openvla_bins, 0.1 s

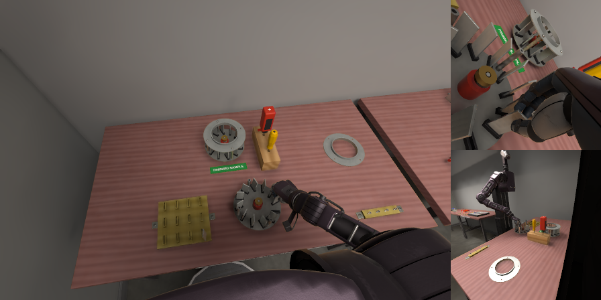R 187 165 740, 7 41 91, -53 -76 39, 7, tips 13 29 105, 20 49 105, 7 50 105, -9 36 47, -18 35 43. Base. Head -14 56. Camera 798, 0 -55 -83

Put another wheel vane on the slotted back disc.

127 128 128 128 128 128 26 128 128 128 128 128 128 129 129 128 128 128 128 128 128 128 128 128 128 128 128
